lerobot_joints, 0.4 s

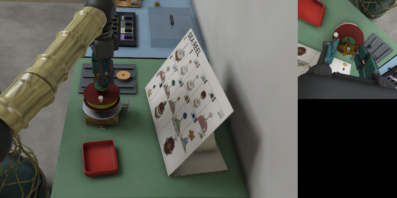R joints 115 22 94 104 -64 -97 -131, 599 83 179, 0 0 -100, -57 82 0, 57. Torso joints 416. Camera 926 -758 881, -15 73 -67, 97 25 6
{"j1.pos": 115.3, "j2.pos": 22.3, "j3.pos": 93.8, "j4.pos": 104.0, "j5.pos": -64.0, "j6.pos": -96.9, "j7.pos": -130.8, "grip.pos": 51, "t1.pos": 416.3}

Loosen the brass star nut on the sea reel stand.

{"j1.pos": 116.7, "j2.pos": 22.5, "j3.pos": 92.3, "j4.pos": 104.0, "j5.pos": -63.1, "j6.pos": -95.8, "j7.pos": -121.4, "grip.pos": 57, "t1.pos": 415.7}
